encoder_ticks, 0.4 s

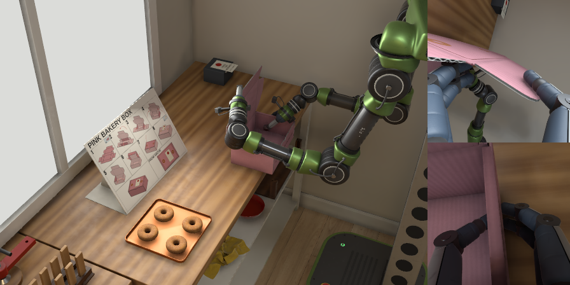R joints -3 -7 100 46 -60 65, 565 -134 29, 67 0 -75, 0 -100 -1, 3, tips 0 -10 142, 12 10 145, -12 10 144. L joints 11 11 95 107 -75 108, 595 85 276, 28 -90 -34, 20 -29 94, 68, tips 0 43 145, 12 -42 147, -12 -42 147. Torso joints 627. Base. Camera -69 1696 1414, 35 -71 -61, -90 -44 0
2019,1969,3190,2573,1370,2791,3,0,-10,142,12,10,145,-12,10,144,2173,2170,3132,3264,1198,3277,68,0,43,145,12,-42,147,-12,-42,147,627,0,0,2048

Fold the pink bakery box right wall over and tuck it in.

2013,1962,3169,2583,1413,2760,0,0,7,133,12,-7,137,-12,-5,137,2165,2125,3219,3203,1070,3013,73,0,46,145,12,-45,147,-12,-44,147,626,0,0,2048
